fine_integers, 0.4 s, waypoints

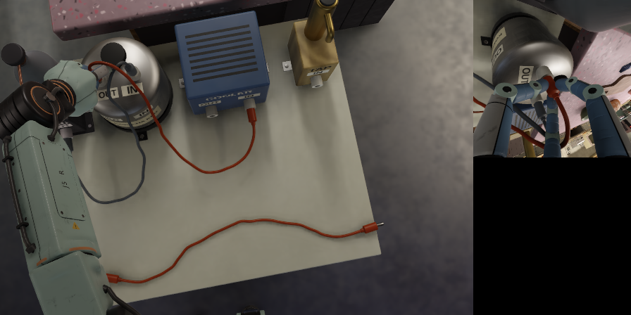R 728 109 218, 47 -17 -87, 85 -19 50, 12, tips 0 -14 144, 12 7 145, -13 8 146. Base. Camera 419 -118 1096, 12 -2 -99, -17 -99 0
72828,10865,21827,20996,16552,3791,1242,0,-1417,14402,1152,710,14544,-1257,804,14608,0,0,0

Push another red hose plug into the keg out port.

72828,10865,22227,20965,16542,3810,3020,0,-2514,14649,2101,1227,14633,-2109,1217,14605,-6,-1,1
